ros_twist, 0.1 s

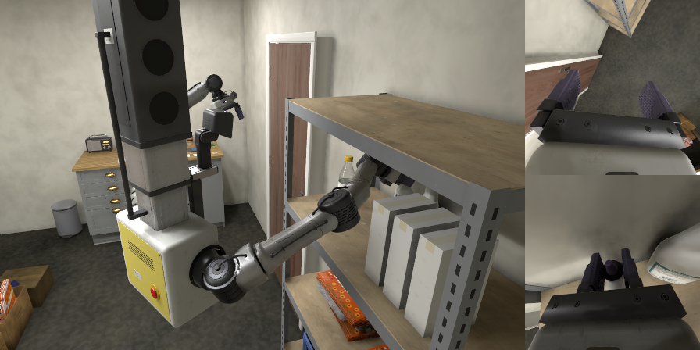R 786 -411 144, 69 -59 -42, -65 -76 0, 29. L 510 277 308, 21 -36 -91, -94 20 -29, 94. Base. Camera -424 -834 631, 66 65 -37, 70 -71 -1

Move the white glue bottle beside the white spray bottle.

right_twist: {linear: {x: 0.000, y: 0.000, z: 0.000}, angular: {x: 0.00, y: 0.00, z: 0.00}}
right_gripper: {position: 0.069}
left_twist: {linear: {x: 0.000, y: 0.000, z: 0.000}, angular: {x: 0.00, y: 0.00, z: 0.00}}
left_gripper: {position: 0.094}
cmd_vel: {linear: {x: 0.000, y: 0.000}, angular: {z: 0.00}}
